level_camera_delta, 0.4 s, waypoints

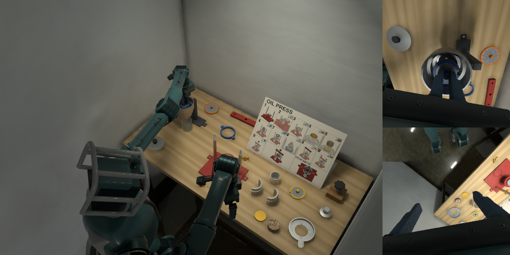R 52 1104 634, 0 100 0, -24 0 97, 110. L -120 1324 1350, 0 100 0, 81 0 58, 12. Base. Camera 2307, -5 75 66, 100 6 0

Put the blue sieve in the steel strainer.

R500500500 L500538500500500500488 B500500500
